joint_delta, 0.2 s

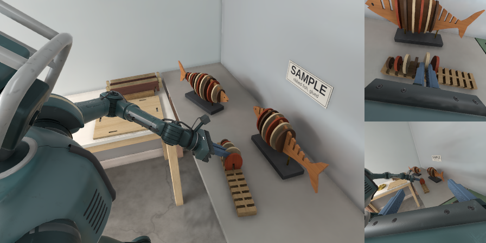R joints -11 48 57 107 -48 88 -45, 333 -407 316, 53 84 -8, 84 -53 -2, 110. L joints 53 50 -74 117 16 -53 -117, 538 138 83, 80 -27 -54, -32 -95 1, 6. Torso joints 299. Base. Camera 204 -372 681, 27 75 -60, 91 -40 -8

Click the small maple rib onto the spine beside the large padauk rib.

L523505506516530482490494 B500500500
